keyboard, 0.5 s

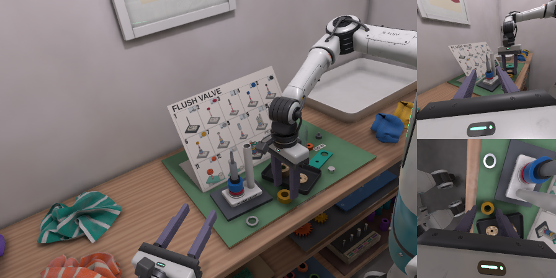R 132 624 635, 1 100 0, -50 0 87, 57. L -102 507 465, 42 0 91, 91 0 -42, 60. Base. Camera 682, -9 55 83, 99 15 0

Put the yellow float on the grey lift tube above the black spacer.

R> a2 f11 w2
